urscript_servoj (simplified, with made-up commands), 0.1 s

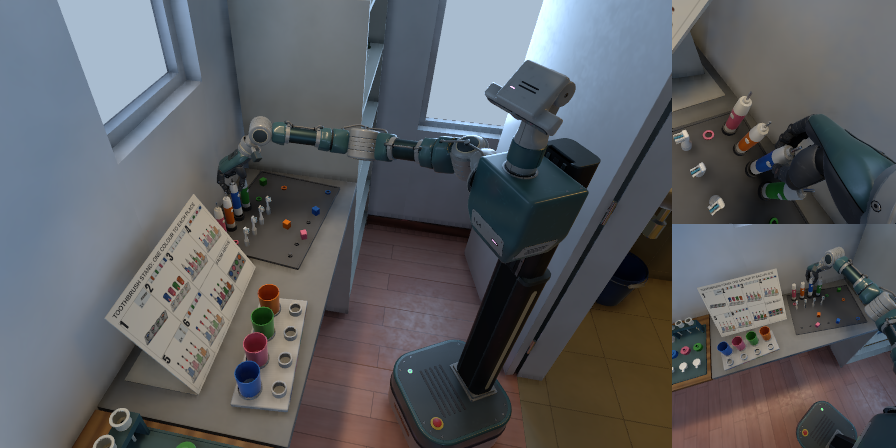R joints 65 54 -41 48 64 -63 -6, 670 -535 137, 0 0 -100, 99 -16 0, 18, tips 15 30 124, 25 64 125, 6 63 125, -10 43 56, -22 42 51. Torso joints 715. Base. Camera 749 643 1002, -26 -70 -66, -94 33 2
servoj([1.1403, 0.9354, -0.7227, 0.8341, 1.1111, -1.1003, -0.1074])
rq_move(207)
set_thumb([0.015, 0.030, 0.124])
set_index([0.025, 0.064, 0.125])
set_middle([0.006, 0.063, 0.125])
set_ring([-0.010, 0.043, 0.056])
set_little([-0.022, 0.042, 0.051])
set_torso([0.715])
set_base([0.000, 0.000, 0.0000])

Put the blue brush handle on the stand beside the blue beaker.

servoj([1.2354, 0.9376, -0.7185, 0.8347, 1.0929, -1.1993, -0.1181])
rq_move(247)
set_thumb([0.017, 0.053, 0.116])
set_index([0.022, 0.051, 0.121])
set_middle([0.006, 0.053, 0.121])
set_ring([-0.011, 0.043, 0.055])
set_base([0.000, 0.000, -0.0004])
